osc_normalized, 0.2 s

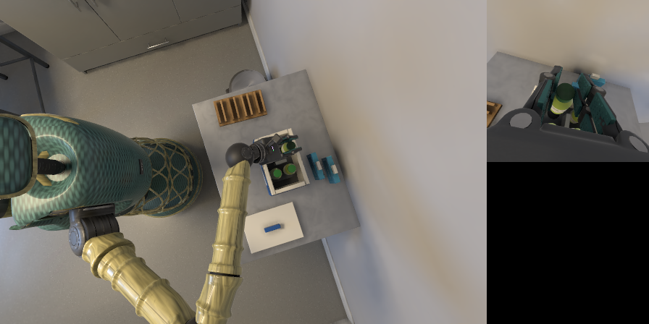R 776 3 249, 80 15 -58, 18 -98 0, 31. Base. Camera 599 -111 1154, 0 8 -100, 99 -12 -1

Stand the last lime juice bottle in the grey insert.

[0.001, 0.004, -0.078, 0.000, 0.000, 0.000, 0.64, 0.000, 0.000, 0.000]
